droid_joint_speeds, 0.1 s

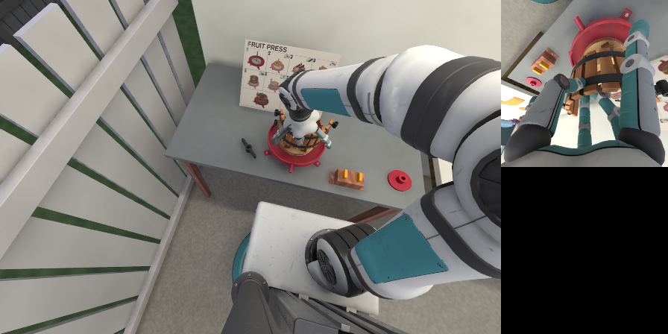R joints -30 -1 133 -26 45 49, 428 124 255, 22 -23 -95, 97 0 23, 4, tips 0 -10 145, 95 -31 143, 6 9 145, -6 9 145, -89 -29 145. Torso joints 679. Base. Camera 0 202 843, 41 10 -91, 24 -97 0

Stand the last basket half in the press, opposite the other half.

[0.01, 0.45, 0.10, -0.32, -0.49, 0.40, 0.91, 0.000, 0.000, 0.000, 0.000, 0.000, 0.000, 0.000, 0.000, 0.000, 0.000, 0.000, 0.000, 0.000, 0.000, 0.000, 0.000, 0.000, 0.000, 0.00]
